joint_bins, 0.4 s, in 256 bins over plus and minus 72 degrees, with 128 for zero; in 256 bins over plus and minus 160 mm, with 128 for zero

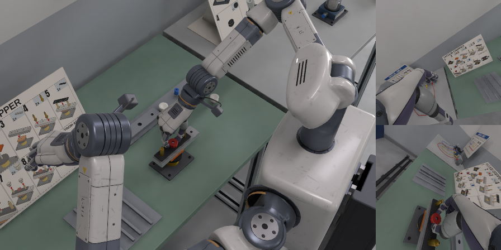R joints 102 48 -133 115 82 -19 0, 458 -137 105, -1 -1 -100, 41 91 -1, 13, tips 14 28 124, 15 66 125, 7 45 63, -10 43 56, -22 42 51. L joints 101 65 -43 110 87 -115 40, 432 341 548, 0 0 -100, -100 0 0, 96, tips 15 12 123, 21 -106 124, 4 -106 125, -13 -107 122, -28 -104 102. Torso joints 808. Base. Camera -26 794 1435, 27 -58 -76, -87 -49 6

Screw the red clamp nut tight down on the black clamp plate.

108 136 152 139 74 101 195 0 128 128 128 128 128 128 128 128 128 128 128 128 128 128 128 128 128 128 128 128 128 128 255 128 128 128 128 128 128 128 128 128 128 128 128 128 128 128 127 128 128 128
